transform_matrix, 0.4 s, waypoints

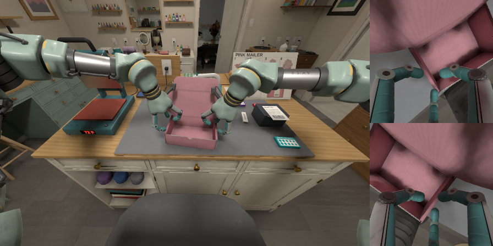R 504 -115 955, 23 21 -95, -3 -97 -22, 36, tips 0 -23 133, 20 11 132, -23 23 139. L 520 73 964, 18 -27 -94, -17 -96 24, 48, tips 0 26 133, 22 -12 133, -42 -16 140. Base. Head 1 41. Camera 112 1 1310, 75 1 -66, 2 -100 0
right matrix: 0.972 -0.035 0.234 0.504 -0.085 -0.975 0.208 -0.115 0.221 -0.222 -0.950 0.955; gripper: 0.036; thumb: 0.000 -0.023 0.133; index: 0.020 0.011 0.132; middle: -0.023 0.023 0.139
left matrix: 0.968 -0.170 0.184 0.520 -0.116 -0.955 -0.273 0.073 0.223 0.243 -0.944 0.964; gripper: 0.048; thumb: 0.000 0.026 0.133; index: 0.022 -0.012 0.133; middle: -0.042 -0.016 0.140
base: 0.000 0.000 0.000
head: 0.017 0.714

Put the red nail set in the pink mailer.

right matrix: 0.946 -0.124 0.300 0.477 -0.214 -0.933 0.289 -0.164 0.244 -0.338 -0.909 1.000; gripper: 0.051; thumb: 0.000 -0.034 0.135; index: 0.030 0.018 0.135; middle: -0.030 0.017 0.136
left matrix: 0.978 -0.053 0.202 0.509 0.024 -0.932 -0.361 0.137 0.207 0.358 -0.911 1.006; gripper: 0.054; thumb: 0.000 0.036 0.137; index: 0.031 -0.018 0.137; middle: -0.031 -0.018 0.137
